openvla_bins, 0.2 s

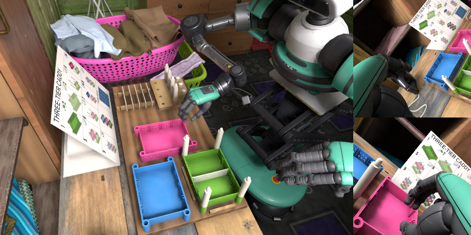R 43 2 854, -44 72 54, -82 -8 -56, 26, tips 14 26 124, 24 68 125, 7 67 126, -10 41 66, -21 39 60. L 251 114 450, -28 61 74, 90 43 -1, 96, tips 15 12 123, 21 -106 124, 4 -106 125, -12 -107 122, -28 -104 102. Base. Camera 752, 4 -70 -72

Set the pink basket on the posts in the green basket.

128 138 144 124 135 138 70 128 128 128 128 128 128 128 128 128 128 128 128 128 128 128 128 128 128 128 128 128 255 128 128 128 128 128 128 128 128 128 128 128 128 128 128 128 128 128 128
